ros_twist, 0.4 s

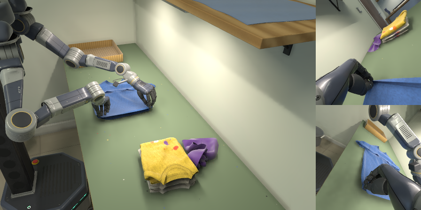R 389 -175 825, 1 6 -100, 20 98 6, 0, tips 16 44 125, 22 56 126, 5 46 125, -13 47 122, -27 49 109. L 649 -169 826, 27 -25 -93, -55 75 -36, 0, tips 14 -36 124, 20 -49 125, 3 -46 125, -12 -47 121, -28 -49 109. Base. Camera 370 -1225 1563, 24 79 -56, 96 -28 1

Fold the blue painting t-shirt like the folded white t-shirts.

right_twist: {linear: {x: 0.000, y: -0.063, z: -0.018}, angular: {x: 0.03, y: -0.01, z: -0.13}}
right_gripper: {position: 0.000}
right_thumb: {thumb_x: 0.000, thumb_y: 0.000, thumb_z: 0.000}
right_index: {index_x: 0.000, index_y: 0.000, index_z: 0.000}
right_middle: {middle_x: 0.000, middle_y: 0.000, middle_z: 0.000}
right_ring: {ring_x: 0.000, ring_y: 0.000, ring_z: 0.000}
right_little: {little_x: 0.000, little_y: 0.000, little_z: 0.000}
left_twist: {linear: {x: 0.000, y: -0.064, z: -0.021}, angular: {x: -0.12, y: -0.11, z: 0.09}}
left_gripper: {position: 0.000}
left_thumb: {thumb_x: 0.000, thumb_y: 0.000, thumb_z: 0.000}
left_index: {index_x: 0.000, index_y: 0.000, index_z: 0.000}
left_middle: {middle_x: 0.000, middle_y: 0.000, middle_z: 0.000}
left_ring: {ring_x: 0.000, ring_y: 0.000, ring_z: 0.000}
left_little: {little_x: 0.000, little_y: 0.000, little_z: 0.000}
cmd_vel: {linear: {x: 0.000, y: 0.000}, angular: {z: 0.000}}
